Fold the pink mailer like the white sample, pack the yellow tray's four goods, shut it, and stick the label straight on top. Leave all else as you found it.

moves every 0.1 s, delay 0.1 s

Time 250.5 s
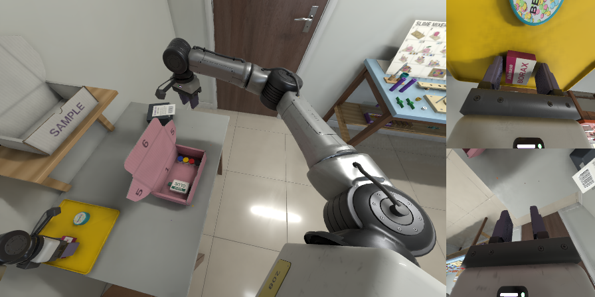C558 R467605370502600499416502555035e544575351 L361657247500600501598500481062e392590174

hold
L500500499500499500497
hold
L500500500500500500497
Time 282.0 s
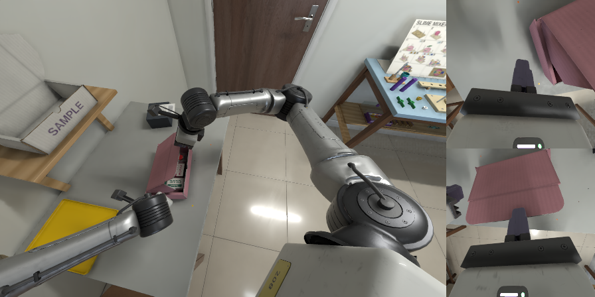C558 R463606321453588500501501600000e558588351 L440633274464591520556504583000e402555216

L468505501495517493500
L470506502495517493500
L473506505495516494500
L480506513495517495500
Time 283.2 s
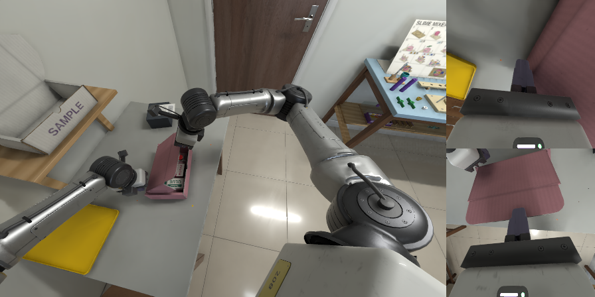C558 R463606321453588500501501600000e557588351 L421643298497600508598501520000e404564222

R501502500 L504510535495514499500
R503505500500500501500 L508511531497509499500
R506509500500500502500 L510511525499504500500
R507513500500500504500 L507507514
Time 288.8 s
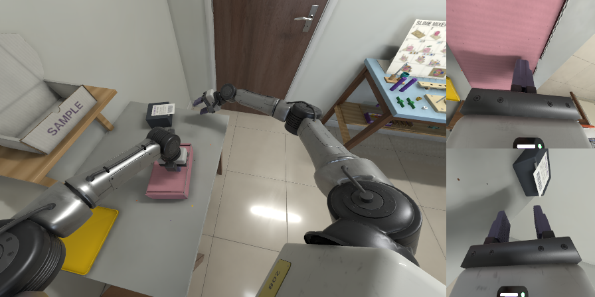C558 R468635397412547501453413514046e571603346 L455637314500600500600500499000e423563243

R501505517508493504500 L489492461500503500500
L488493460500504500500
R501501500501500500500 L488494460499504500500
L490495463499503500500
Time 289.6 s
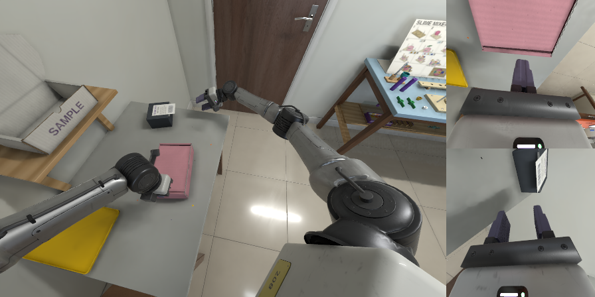C558 R469637405409542496458409499046e563607345 L447631287499600500600501491000e407552224

hold
hold
B501501501
B506503511
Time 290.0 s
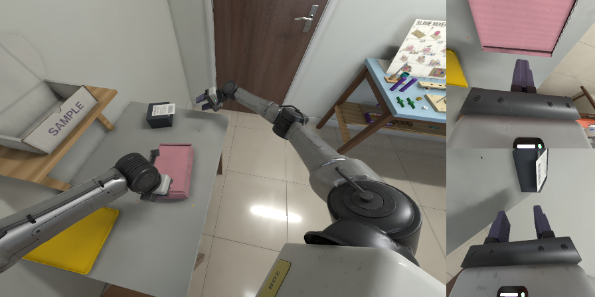C558 R469637405409542496458409499046e563607345 L447631287499600500600501491000e407553224

B513507525
B518511534
B517509531
B509504516
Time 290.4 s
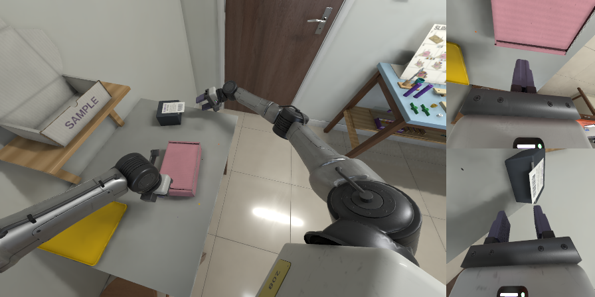C558 R469637405409542496458409499046e563607345 L447631287499600500600501491000e407553224

hold
hold
hold
L496499500500500500500
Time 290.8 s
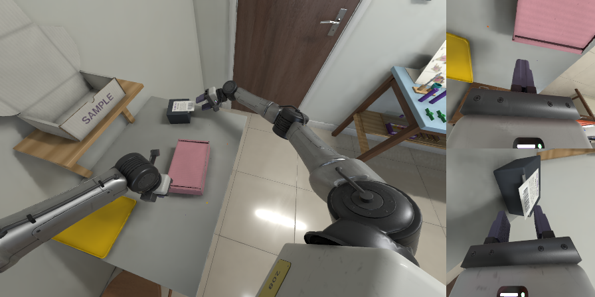C558 R469637405409542496458409499046e562607345 L447631287500600500600500491000e406553224

hold
hold
hold
hold
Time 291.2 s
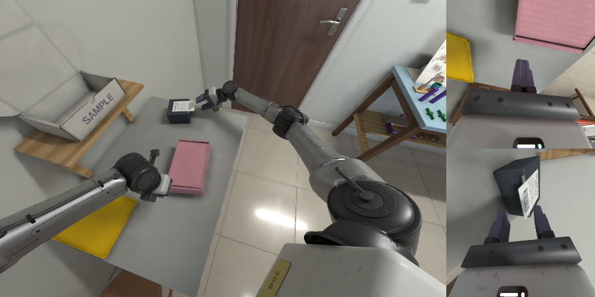C558 R469637405409542496458409499046e563607345 L447631287500600500600500491000e407553224

hold
R485500499
R473500498
R471500497501500500500
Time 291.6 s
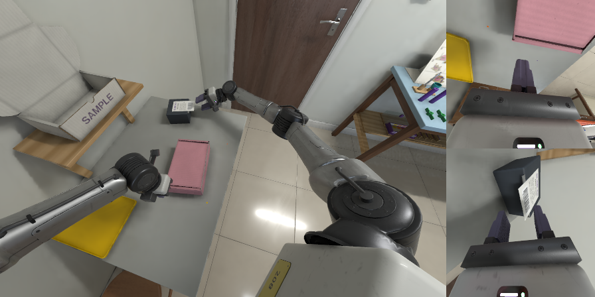C558 R467637405409542496458409499046e561607345 L447631287500600500600500491000e407553224

R479499498
R490500499
hold
hold
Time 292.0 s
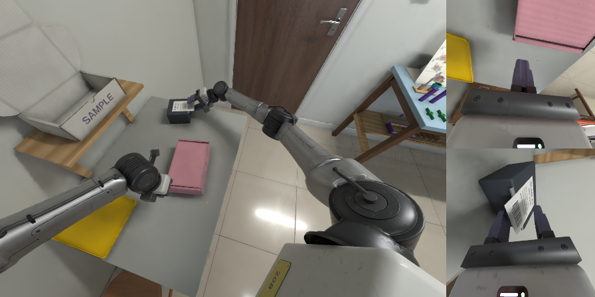C558 R457637404409542496458409498046e552607344 L447631287500600500600500491000e407553224

R500500500500500500460
R500500501500500500460
R500500501500500500460
hold
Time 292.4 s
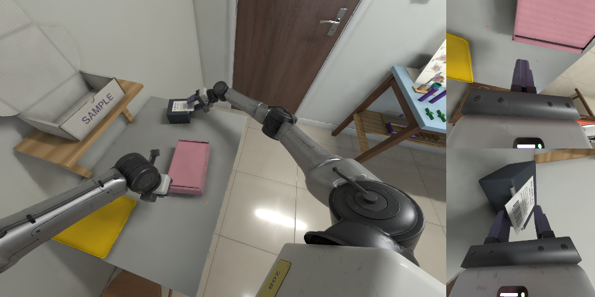C558 R457637404409542496458409498046e552607344 L447631287500600500600500491000e407553224

R500500499500500500460
R500500499500500500465
R500500500
hold
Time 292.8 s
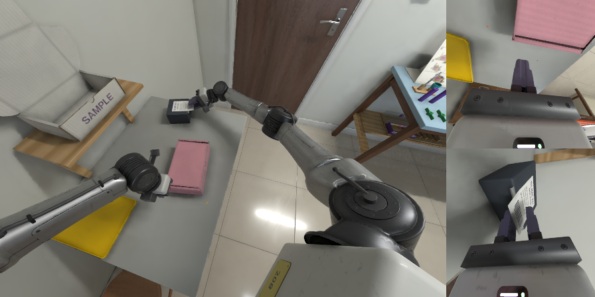C558 R457637404409542496458409498018e552607344 L447631287500600500600500491000e407553224

hold
hold
hold
hold
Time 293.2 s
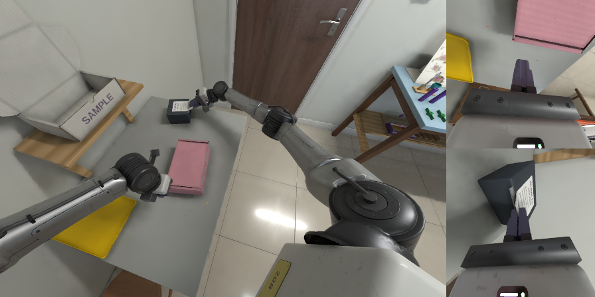C558 R457637404409542496458409498000e552607344 L447631287500600500600500491000e407553224

R511485501
R524470501
R539470502
R546478501e547487503
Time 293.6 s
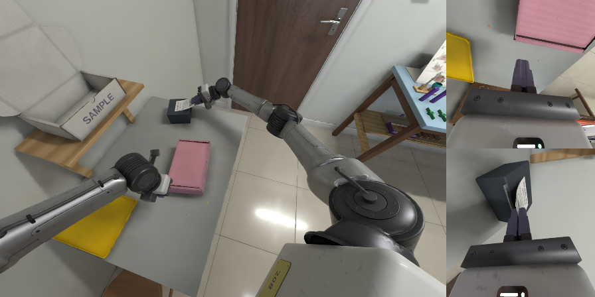C558 R462631404409542497458409498000e559605346 L447631287500600500600500491000e407553224

R545484496e550487499
R541487488499501502500
R526492473499501503500
R511496459500501504500
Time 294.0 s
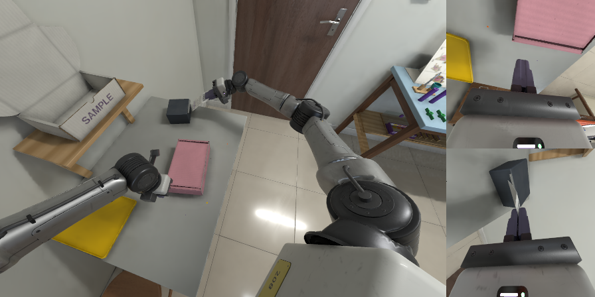C558 R481623402409541497459409499000e580600345 L447631287500600500600500491000e407553224

R500500451500502505500
R497500450500502506500e529492492
R496500450500501506500
R496501451500501505500
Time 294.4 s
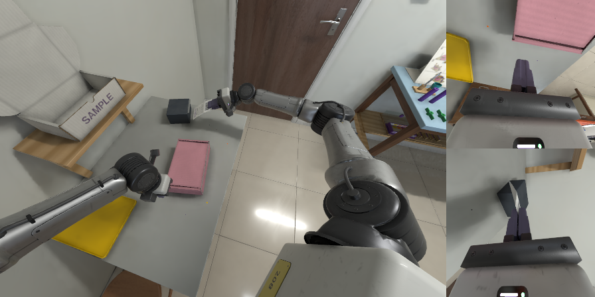C558 R483622383406535500465406500000e596597341 L447631287500600500600500491000e407553224

R496501451500502505500
R496501452500502505500
R497500463500501504500
R497499477
